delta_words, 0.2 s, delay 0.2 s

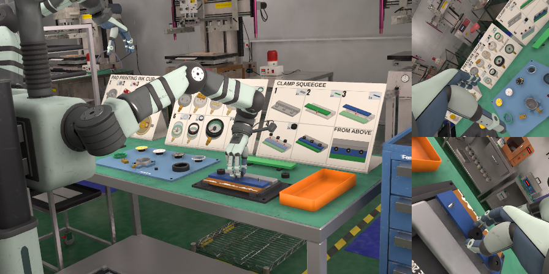R 75 449 1362, 1 100 0, -52 1 -85, 25, tips 15 20 105, 20 58 105, 5 59 106, -8 36 47. L -289 79 1609, 0 100 0, -64 0 -77, 81, tips 13 10 103, 18 -89 104, 3 -89 105, -11 -90 102. Base. Camera 1298, -1 24 97, 100 6 0

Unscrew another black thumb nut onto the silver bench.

R left 1 down 1 near 4 cw 53 tipleft 1 open 10t499495500i500505500m501505500r500498507 L right 1 near 1 tipaway 0 B500500500
